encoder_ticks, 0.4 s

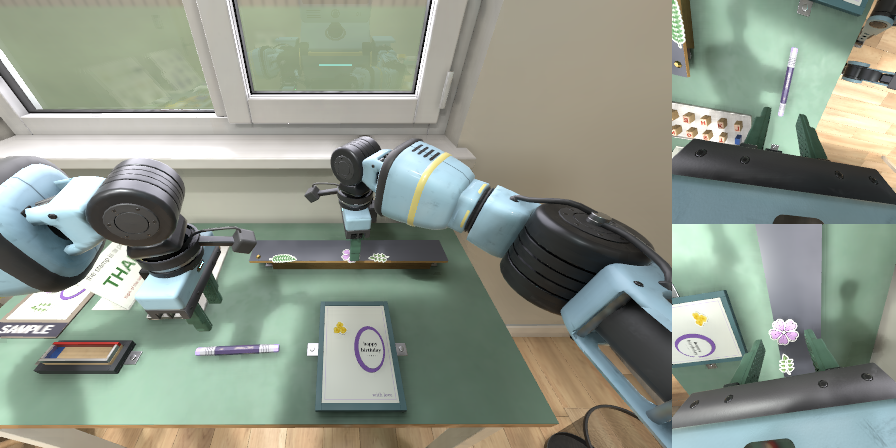R joints 117 5 -84 55 82 -92 -46, 633 -38 93, 0 0 -100, 100 9 0, 56. L joints 122 49 -84 122 92 -95 -16, 439 200 143, 1 0 -100, -100 -1 -1, 36. Torso joints 328. Base. Camera 224 0 499, 77 0 -64, 0 -100 0
3383,2104,1097,2671,2985,999,1526,56,3434,2603,1096,3432,3098,965,1862,36,328,0,0,2048

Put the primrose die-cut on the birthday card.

3378,2102,1089,2668,2981,1009,1527,56,3433,2603,1095,3432,3098,965,1861,36,329,0,0,2048
